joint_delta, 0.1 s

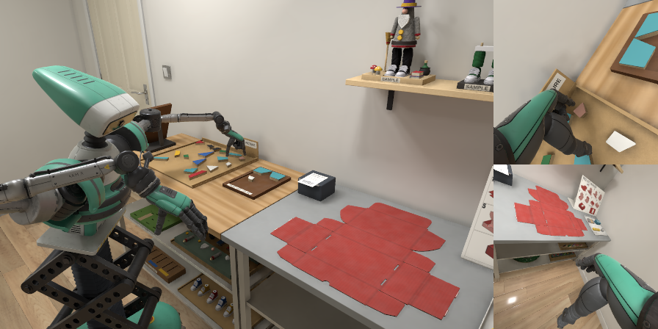R joints 47 116 -11 138 99 -62 44, 404 -290 226, 0 0 -100, 100 0 0, 96, tips 15 -12 123, 21 106 124, 4 106 125, -13 107 122, -28 104 102. L joints 57 93 -52 70 91 -52 2, 463 690 51, -10 0 -99, -91 -40 10, 57, tips 15 2 125, 15 -97 126, 7 -44 74, -10 -40 66, -21 -39 60. Torso joints 175. Base. Camera 624 -1036 725, -6 92 -39, 100 5 -3

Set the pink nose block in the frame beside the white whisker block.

L500491506508450499541487t500489500i500506499m500500500r500500499l500499499 B500500500
